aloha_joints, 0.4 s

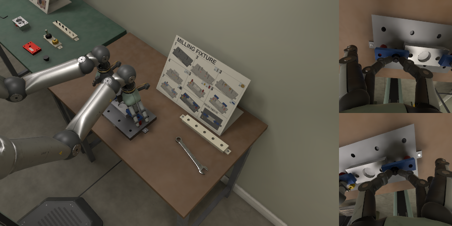R joints 34 -7 -18 65 24 -100 95, 631 -96 92, -1 0 -100, -17 -99 0, 12, tips 0 -16 144, 23 90 139, 0 13 146, -23 85 142. L joints 34 -9 -17 63 14 -99 99, 630 66 91, -1 0 -100, 5 -100 0, 13, tips 0 17 145, 23 -88 141, 0 -14 146, -23 -89 140. Torso joints 935. Base. Camera 182 -778 1158, 42 42 -81, 70 -71 0
[0.592, -0.166, -0.301, 1.108, 0.240, -1.727, 1.720, 0.11, 0.000, 0.017, 0.145, 0.023, -0.088, 0.141, 0.000, -0.014, 0.146, -0.023, -0.089, 0.140, 0.587, -0.129, -0.308, 1.130, 0.420, -1.743, 1.655, 0.09, 0.000, -0.016, 0.144, 0.023, 0.090, 0.139, 0.000, 0.013, 0.146, -0.023, 0.085, 0.142, 0.935, 0.000, 0.000, 0.000]

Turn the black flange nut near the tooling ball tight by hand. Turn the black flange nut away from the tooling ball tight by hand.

[0.585, -0.170, -0.196, 1.114, -0.167, -1.717, 1.145, 0.00, 0.000, 0.013, 0.143, 0.023, -0.087, 0.141, 0.000, -0.007, 0.144, -0.023, -0.083, 0.142, 0.634, -0.145, -0.378, 1.048, 0.783, -1.736, 2.246, 0.00, 0.000, -0.012, 0.143, 0.023, 0.082, 0.144, 0.000, 0.006, 0.144, -0.023, 0.082, 0.143, 0.935, 0.000, 0.000, 0.000]
